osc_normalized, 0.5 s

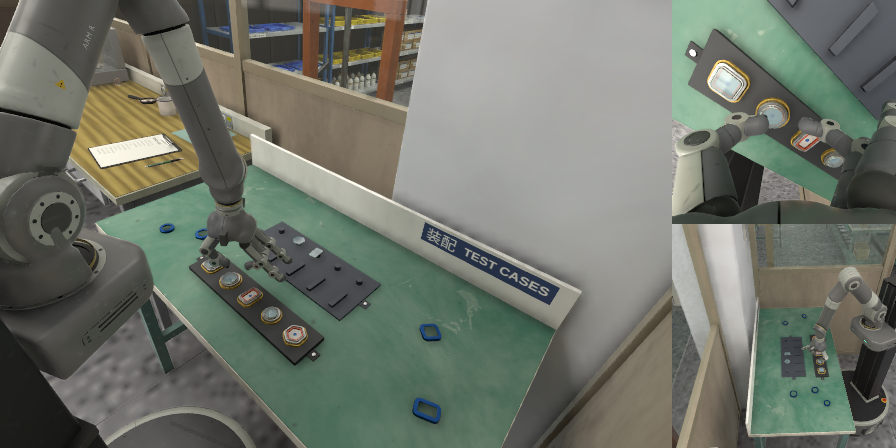R 397 -81 50, 1 0 -100, 24 -97 0, 36, tips 0 -31 158, 30 124 158, 0 29 160, -30 117 163. Base. Camera -180 -493 685, 78 22 -58, 31 -95 6

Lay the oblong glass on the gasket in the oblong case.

[0.510, -0.479, 0.052, -0.006, 0.009, -0.433, 0.68, 0.000, 0.000, -0.008, 0.000, -0.006, -0.002, 0.000, -0.011, -0.001, 0.000, 0.003, 0.004, 0.000, 0.000, 0.000]
